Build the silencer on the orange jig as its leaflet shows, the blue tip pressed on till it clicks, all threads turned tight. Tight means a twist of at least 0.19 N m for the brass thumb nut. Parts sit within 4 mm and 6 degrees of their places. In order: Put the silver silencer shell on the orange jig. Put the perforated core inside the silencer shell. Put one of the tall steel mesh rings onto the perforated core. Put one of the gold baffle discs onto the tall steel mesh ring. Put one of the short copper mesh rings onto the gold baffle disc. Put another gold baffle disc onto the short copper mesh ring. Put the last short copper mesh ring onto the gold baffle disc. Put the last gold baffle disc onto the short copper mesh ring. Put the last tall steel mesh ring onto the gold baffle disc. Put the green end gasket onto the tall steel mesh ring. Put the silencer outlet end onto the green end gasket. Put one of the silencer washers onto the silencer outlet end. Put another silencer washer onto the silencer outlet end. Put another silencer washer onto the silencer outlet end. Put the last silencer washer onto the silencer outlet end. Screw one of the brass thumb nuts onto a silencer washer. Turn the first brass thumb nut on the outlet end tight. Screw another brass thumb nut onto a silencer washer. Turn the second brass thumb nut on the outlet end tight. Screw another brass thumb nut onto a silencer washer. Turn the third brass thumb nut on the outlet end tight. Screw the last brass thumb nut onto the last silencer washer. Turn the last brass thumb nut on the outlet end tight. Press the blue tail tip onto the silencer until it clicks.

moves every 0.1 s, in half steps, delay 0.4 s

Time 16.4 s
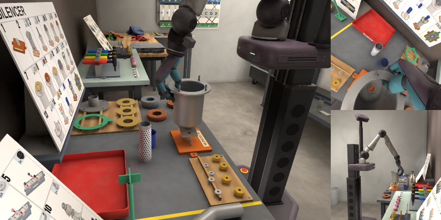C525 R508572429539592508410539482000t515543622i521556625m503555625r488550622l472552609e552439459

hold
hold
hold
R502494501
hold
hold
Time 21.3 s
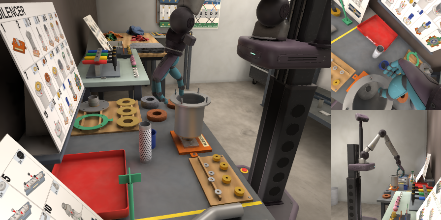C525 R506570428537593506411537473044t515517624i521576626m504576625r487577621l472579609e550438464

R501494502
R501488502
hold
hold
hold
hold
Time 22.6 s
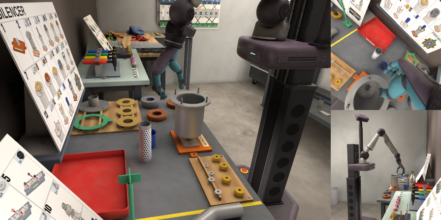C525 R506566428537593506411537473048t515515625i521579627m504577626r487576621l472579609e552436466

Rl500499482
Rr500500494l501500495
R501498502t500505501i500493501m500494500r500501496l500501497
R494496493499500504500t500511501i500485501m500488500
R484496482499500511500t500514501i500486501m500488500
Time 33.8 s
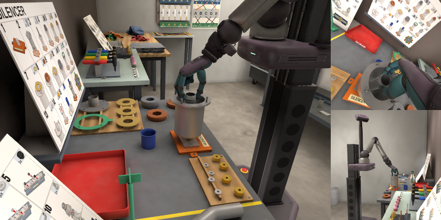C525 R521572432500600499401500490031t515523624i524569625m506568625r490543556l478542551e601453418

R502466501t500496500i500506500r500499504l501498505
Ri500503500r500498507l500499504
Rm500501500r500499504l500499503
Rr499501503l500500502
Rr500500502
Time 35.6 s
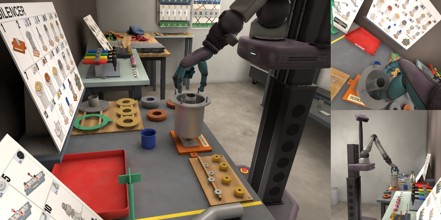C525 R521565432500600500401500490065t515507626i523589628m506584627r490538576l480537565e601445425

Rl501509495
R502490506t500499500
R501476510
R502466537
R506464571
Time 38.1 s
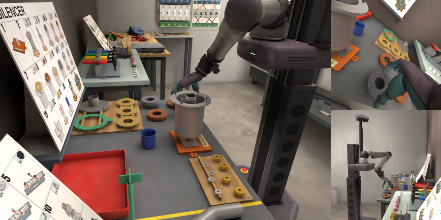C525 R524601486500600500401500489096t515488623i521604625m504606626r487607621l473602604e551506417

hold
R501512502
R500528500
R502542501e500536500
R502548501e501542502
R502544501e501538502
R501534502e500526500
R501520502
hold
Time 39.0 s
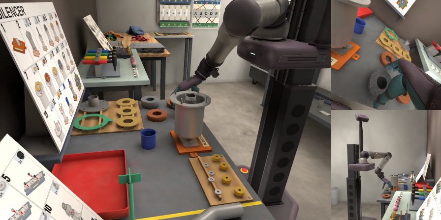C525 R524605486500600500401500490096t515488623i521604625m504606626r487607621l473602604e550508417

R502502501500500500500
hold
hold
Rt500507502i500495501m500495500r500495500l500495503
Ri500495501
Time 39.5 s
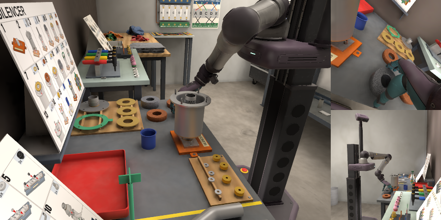C525 R524611486500600500401500490096t515488623i521604625m504606626r487607621l473602604e550514417

Rt500507501i500498500r500495500l500495502
Rt499500500i500505499m500496500r500495500l500495502
Rm500496500r500495500l499495502
Rt500501501m500496500r500495500l499494501
R501500502m500496500r500495500l499496500
Rm500496500r500495500l500498500
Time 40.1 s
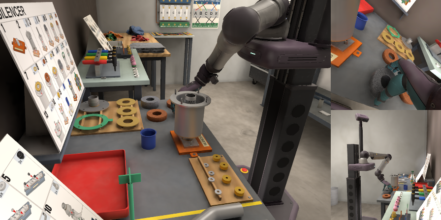C525 R524611485500600500401500490094t515491623i521599626m504602626r487601621l473594607e551514417

Rt500506501i500499500m500499500r500501500l499512496
Rt500515503i500495501m500498500
Rt500524503i500491502m500495500
Rt500524503i500492502m500493500
Ri499491502m500492500r500499500
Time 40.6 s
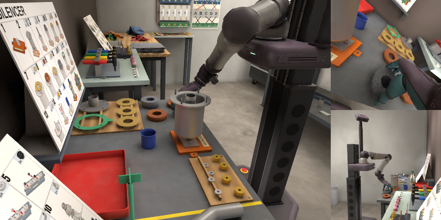C525 R524611485500600500401500490093t515491624i521602625m504597625r488593621l473583611e551514417

hold
hold
R501486502
R501468502
R501436496e509444489
R500408487
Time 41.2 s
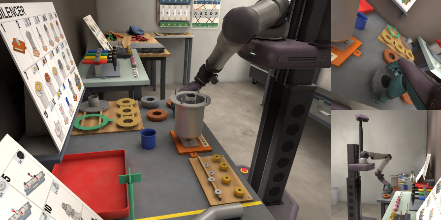C525 R524611485500600500401500490087t515496625i521599626m504598625r487595621l472596606e551514417

R500386471e547382474
R500378458e569358472
R499376448e591342478
R500378444e608330492
R500378442e624322510
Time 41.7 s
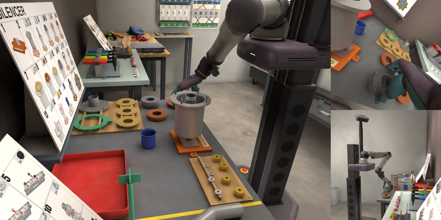C525 R524600484500600500401500489087t515496625i521599626m504598625r487595621l472596606e552506416

R499378440e637318535
R498382436e649318563
R498388430e651326591
R496406414e641352605
R495428397
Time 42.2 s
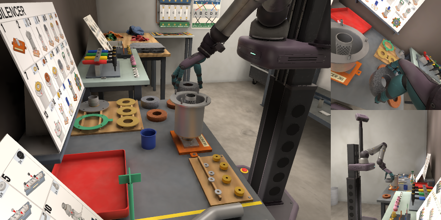C525 R524575472500600500401500490087t515496625i521599626m504598625r487595621l472596606e570474413

R495454383
R492476373
R493500377
R494518387
R498532421t499520502m501491500
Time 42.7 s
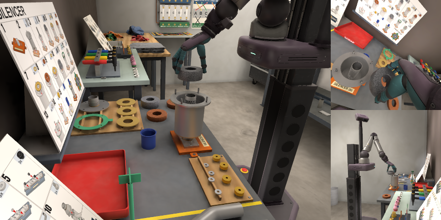C525 R523555455500600500401500490087t515496625i521599626m504598625r487595621l472596606e599440430

R500536456
R500526485
hold
hold
hold
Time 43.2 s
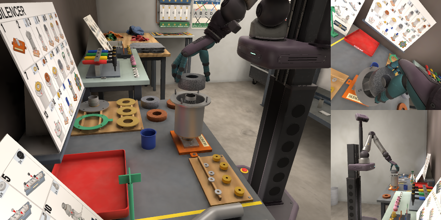C525 R522557432500600501401500490087t515496625i521599626m504598625r487595621l472596606e604436435

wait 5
R500506500e504514484
R498514501e503526474
R498522501
R498524501
R501530502t501520502m500491500
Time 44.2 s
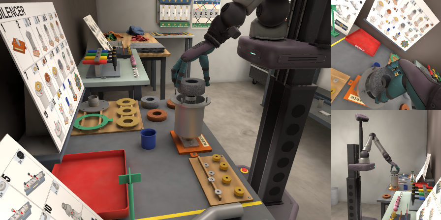C525 R522560431500600500401500490087t514496625i521599626m504598625r487595621l472596606e604440430

R501534502
R501534502
R501530502
R501520502
hold
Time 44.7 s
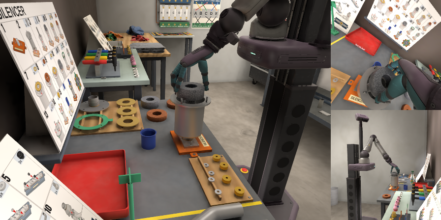C525 R521565431500600500401500490087t514496625i521599626m504598625r487595621l472596606e605447423

hold
hold
hold
Rt500510501i500495501m500495500
Rt500499500i500501500m500499500
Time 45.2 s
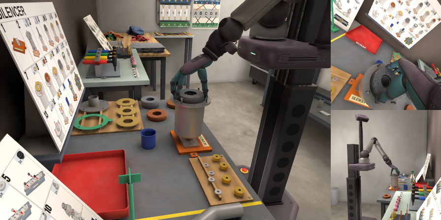C525 R521570430500600500401500490087t515496625i521599626m504598625r487595621l472596606e605455417

Rt500498500i500502500m500502500r500502500l500502499
Rt500497499m500504500r500505500l500504498
R503500503t500497499m500506500r500506500l500505498
Rt500496499i500504499m500507500r500510500l500507496
Rt500496499i500505498r500507500
Ri500505498
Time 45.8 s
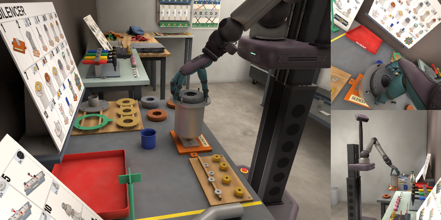C525 R521571430500600500401500490090t515494625i521600626m504598625r487595622l472597606e605455417

R501498502i500504499
hold
hold
Rt500499500
R501492502i500502499
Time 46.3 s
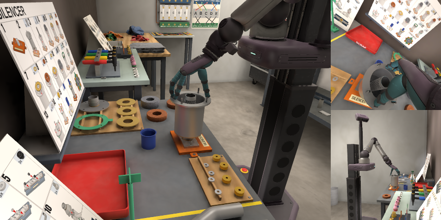C525 R521571431500600500401500490096t515489623i521601626m504606626r487606622l472604602e606455417

R501478502
R491462511
R472448527e471438550
R449450548e444448545
R426466569e420476525
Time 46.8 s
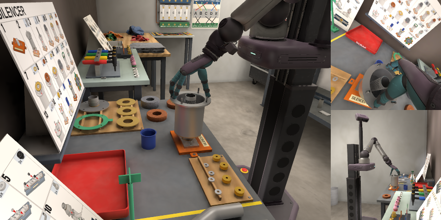C525 R521570430500600500401500490096t515488623i521604625m504606626r487606622l472604602e605455417

R411490582e401510502
R405510588e388538487
R405528588e381560478
R408544585e377578477
R411560582e375594480
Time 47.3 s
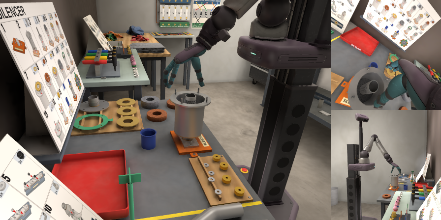C525 R514562437500600500401500490096t515488623i521601626m504606626r487606622l472604602e597445425

R417570578e378602488
R420578577e381604499
R424580574e387602512
R424582574e391602525
R423580572e398598536
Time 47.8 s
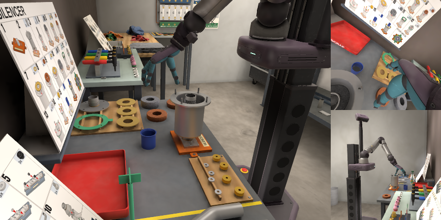C525 R494568454500600500401500490096t515488623i521601626m504606625r487606622l472604602e573457421

R423580572e405594544
R423580572e411592553
R425580572e419588559
R426576569e429582562
R438566560e443572556
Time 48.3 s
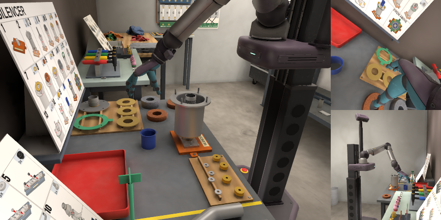C525 R477585469500600500401500489096t515488623i521601626m504606625r487606622l472604602e549478424

R453548545
R471530529
hold
hold
hold
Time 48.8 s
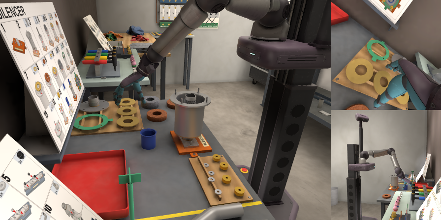C525 R461602483501600500401501489096t515488623i521601626m504606625r487606622l472604602e532495436

hold
hold
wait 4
R503510503
R505520503
R505530503
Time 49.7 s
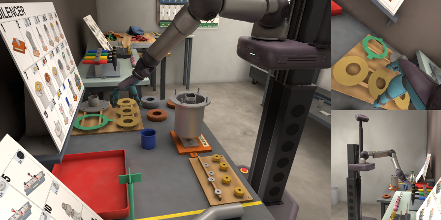C525 R457605486500600500401500490096t515488623i521601626m504606625r487606622l472604602e529500439

R502534501
R502532501
R501526502
hold
hold
Ri500505499
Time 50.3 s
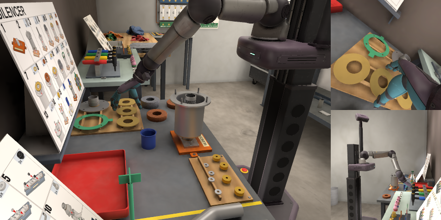C525 R458610486500600500401500490096t515488623i521601626m504606625r487606622l472604602e528503440

Ri501505498
hold
Ri500501500
Rt500505502i500490502m500495500r500495500l500497502
hold
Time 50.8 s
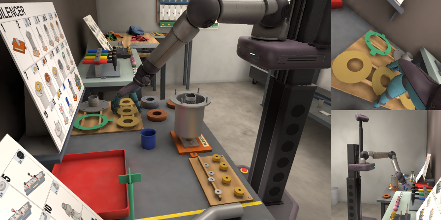C525 R458613487500600500401500490096t515488623i521603625m504606625r487606622l472604602e528505441

Rt500505501i500492501r500495500
Rt500505500i500502500m500495500r500495500l500497501
Rt500499500r500495500l500497502
Rm500495500r500495500
Rm500495500r500495500l500501500
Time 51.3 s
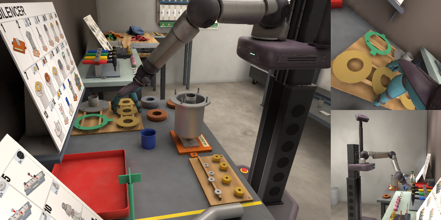C525 R458613486500600500401500490095t515491624i521598626m504603625r487602622l472602603e528505441

Rt500504501i500499500m501500500r500498500l500496502
Rt500509502i500496501m500501500
Rt500509502m500501500
Rt500506501m500497500
hold
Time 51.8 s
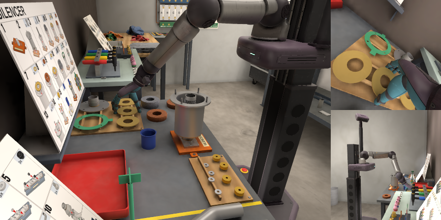C525 R458613486500600500401500490092t515491624i521601626m504597625r488595622l472599605e528505441

hold
R502484501t500508501i499495501m500495500
R504466499t500510502i499494501e507478490
R517438487t500511501i499493501m500494500r500499500e518454476
R535418471e534434459
R557406452i500494501e551418446
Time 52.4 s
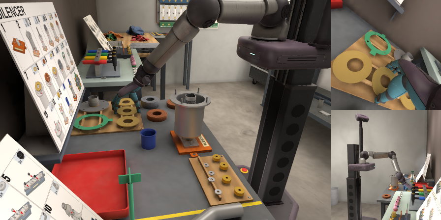C525 R458613486500600500401500490088t515496625i521599626m504598625r488595622l472595607e528505441

R572408440e567412437
R580410433e578408438
R584410432e586408444
R584410432e596402449
R586412431e601400460
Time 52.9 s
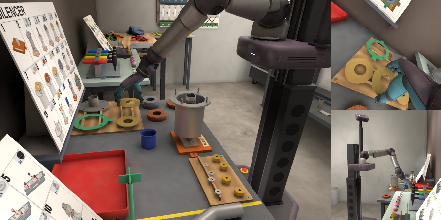C525 R464599481500600500401500490086t515496625i521597626m504597625r487594622l472595607e533495435

R584412430e608396471
R584412430e614394484
R586414429e620392496
R588416429e626390511
R590426424t499510502e629396523
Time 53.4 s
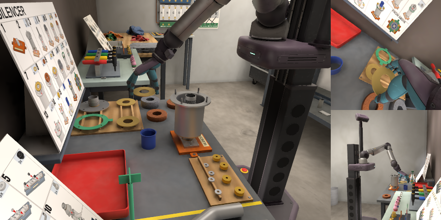C525 R481581466499600500401499490086t515496625i521597626m504597625r487594622l472595607e551476423

R594440421e628408532
R601462417e625430530
R604482414e619452522
R601506417e607482504
R591522426e593508490
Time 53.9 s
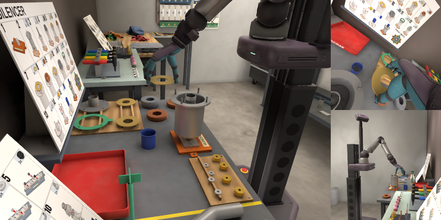C525 R499564451499600500401500490086t515496625i521597626m504597625r487594622l472595607e577454422

R564536448e565532473
R535538471e537544464
R514528490
hold
R502504501
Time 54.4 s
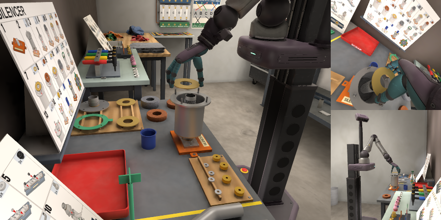C525 R519563434500600500401500490086t515496625i521597626m504597625r487594622l472595607e601445424

hold
hold
hold
hold
hold
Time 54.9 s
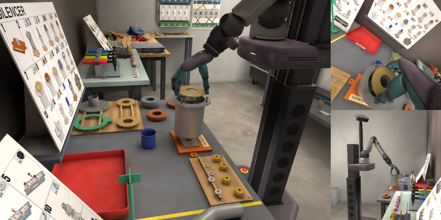C525 R522567431500600500401500490086t515496625i521597626m504597625r487594622l472595607e606451419

hold
R499504502
R496512501
R496518501
R498520501
hold
R501506504
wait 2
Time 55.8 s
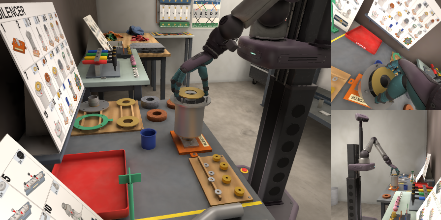C525 R521569431500600500401500490086t515496625i521597626m504597625r487594622l472595607e606454418

hold
Rt500505501i500497501m500498501
Rt500499500i500499500m500499500
Rt500498500i500502500m500502500r500502500l500502499
Rt500497499i500504499m500504500r500505500l500504498
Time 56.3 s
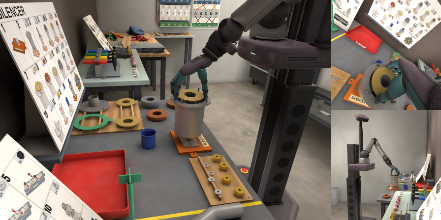C525 R521571431500600500401500489086t515496625i521597626m504597625r487594622l472595607e606456416

Rt500496499i500506499m500510500r500513500l500508496
Rt500496499i500505499m500511500
Rt500497499i500504499m500510499l500507496
Rt500498499
R501500502m500501500l500502499
Rm500497501
